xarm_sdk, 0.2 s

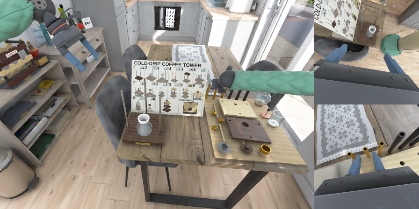R 869 -440 111, 67 -20 -71, -29 -96 0, 34. L 737 203 379, -10 -52 -85, -98 19 0, 110. Base. Camera 147 -9 648, 75 -7 -66, -9 -100 0
right.set_servo_cartesian([868.9, -439.7, 111.4, 180.0, -44.7, -16.8])
right.set_gripper_position(265)
left.set_servo_cartesian([736.5, 203.1, 378.9, 179.7, -32.0, -100.7])
left.set_gripper_position(850)
base.move(0.0, 0.0, 0.0)

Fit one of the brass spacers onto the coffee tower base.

right.set_servo_cartesian([882.9, -442.4, 97.4, 180.0, -44.7, -16.9])
left.set_servo_cartesian([737.1, 203.2, 378.5, 179.6, -32.0, -100.7])
